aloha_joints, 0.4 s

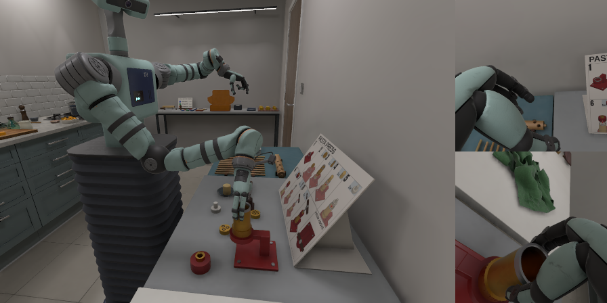R joints 33 0 6 78 20 -148 151, 479 -300 150, 0 0 -100, -19 -98 0, 45, tips 11 11 104, 17 69 105, 2 68 106. L joints 65 80 -46 135 89 -95 142, 438 201 441, 24 -43 -87, -87 -50 0, 34, tips 13 -7 105, 13 -71 105, 5 -36 62. Torso joints 370. Base. Camera 509 -828 499, -12 94 -32, 99 13 -2
[1.142, 1.392, -0.794, 2.363, 1.548, -1.658, 2.474, 0.42, 0.013, -0.007, 0.105, 0.013, -0.071, 0.105, 0.005, -0.036, 0.062, 0.574, -0.007, 0.108, 1.358, 0.350, -2.588, 2.631, 0.56, 0.011, 0.011, 0.104, 0.017, 0.069, 0.105, 0.002, 0.068, 0.106, 0.370, 0.000, 0.000, 0.000]

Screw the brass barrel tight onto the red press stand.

[1.143, 1.394, -0.794, 2.367, 1.549, -1.660, 2.478, 0.42, 0.013, -0.007, 0.105, 0.013, -0.071, 0.105, 0.005, -0.036, 0.062, 0.437, 0.188, -0.140, 1.582, 0.480, -2.382, 2.246, 0.70, 0.011, 0.005, 0.104, 0.018, 0.074, 0.105, 0.003, 0.074, 0.106, 0.370, 0.000, 0.000, 0.000]
